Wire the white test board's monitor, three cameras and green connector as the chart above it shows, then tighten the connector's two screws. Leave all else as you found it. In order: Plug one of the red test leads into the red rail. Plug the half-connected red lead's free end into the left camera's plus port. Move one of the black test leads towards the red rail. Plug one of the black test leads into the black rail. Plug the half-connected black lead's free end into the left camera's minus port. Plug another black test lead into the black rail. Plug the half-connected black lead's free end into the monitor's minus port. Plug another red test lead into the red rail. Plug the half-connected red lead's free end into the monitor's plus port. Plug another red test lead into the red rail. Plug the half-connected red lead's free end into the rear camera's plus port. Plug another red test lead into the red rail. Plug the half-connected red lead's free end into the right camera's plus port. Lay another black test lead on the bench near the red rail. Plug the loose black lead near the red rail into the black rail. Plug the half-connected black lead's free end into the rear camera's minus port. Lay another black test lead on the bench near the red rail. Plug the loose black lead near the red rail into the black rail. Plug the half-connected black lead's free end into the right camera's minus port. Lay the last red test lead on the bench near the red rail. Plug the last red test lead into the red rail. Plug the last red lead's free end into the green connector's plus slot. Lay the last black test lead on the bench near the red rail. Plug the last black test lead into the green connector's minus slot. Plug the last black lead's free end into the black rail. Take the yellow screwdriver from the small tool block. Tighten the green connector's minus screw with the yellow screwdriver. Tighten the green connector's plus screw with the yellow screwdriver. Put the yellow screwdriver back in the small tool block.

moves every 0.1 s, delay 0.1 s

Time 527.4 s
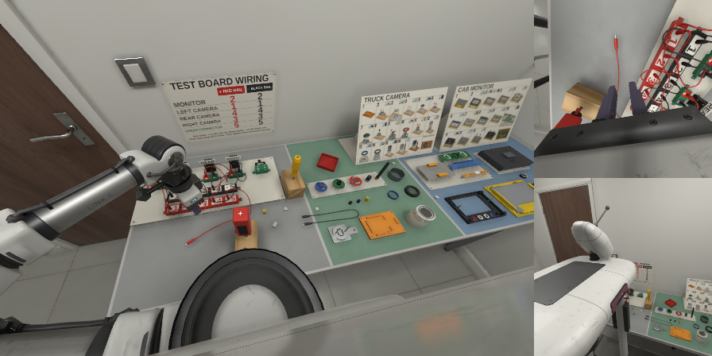C552 R446628318493600493431500572022e412555239 E489552

R487520479481508522500e502492546
R491528486482508522500
R495537493485507520500
R498542498488506516500
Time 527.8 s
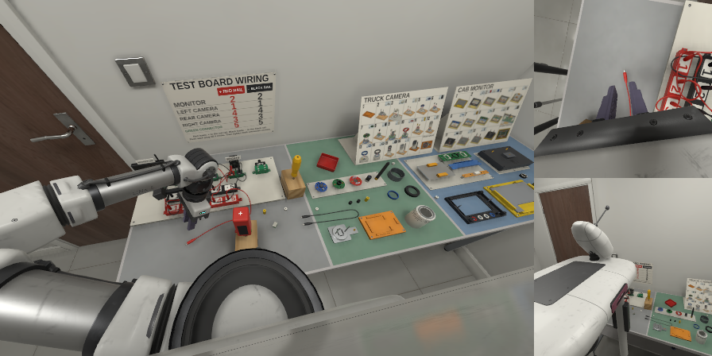C552 R440638310460587470440500580022e413550259 E489552

R500537499493503509500
R500527499498501503500
R500514499
R501505500
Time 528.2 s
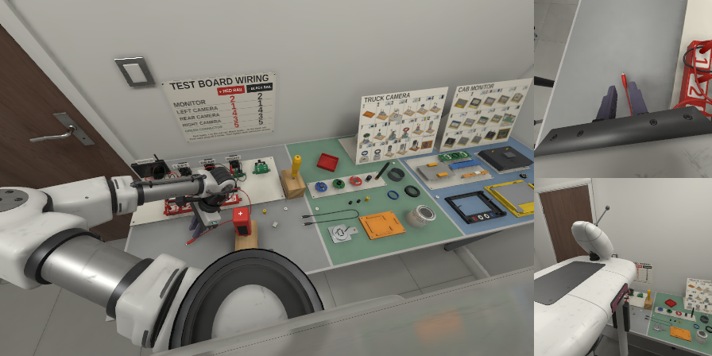C552 R440652309450579464443500582022e414560276 E489552

hold
hold
R491508495
R484516490e496502489
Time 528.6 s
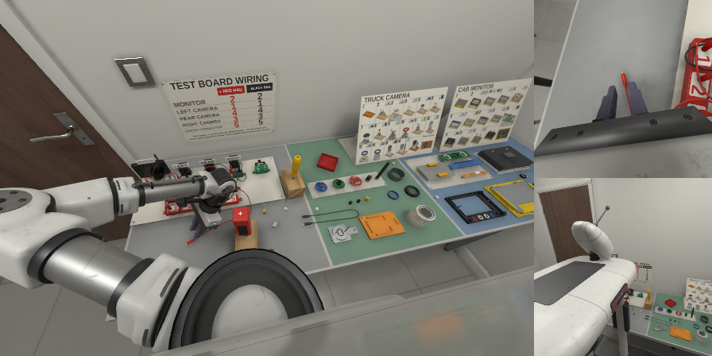C552 R440653309450579465443500582022e414561276 E489552

R485520490
R491519494
R496514497
R499508499
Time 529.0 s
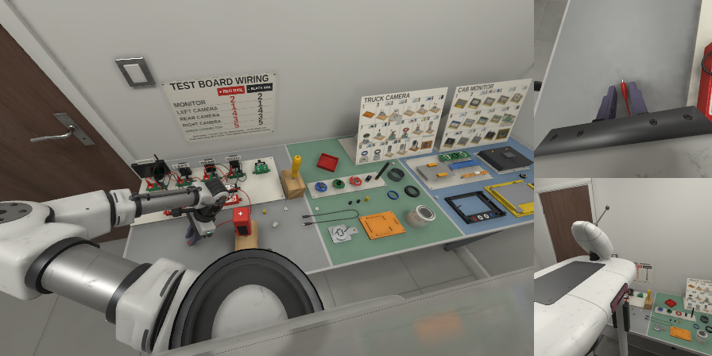C552 R434662306450579465443500582022e413564273 E489552

R500505500
R500504500
hold
hold
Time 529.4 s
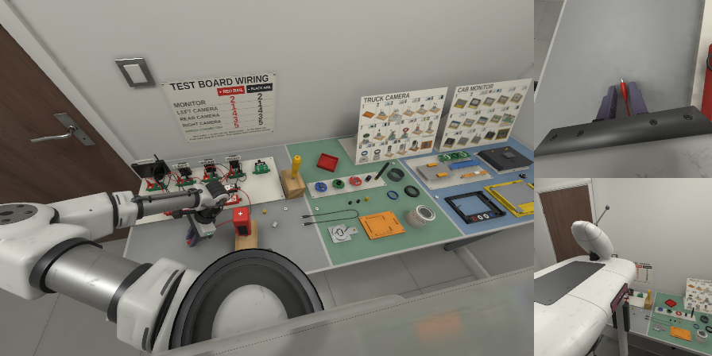C552 R434663306449579465443500582022e413566273 E489552

R500502501500500500478
R499501501
hold
hold
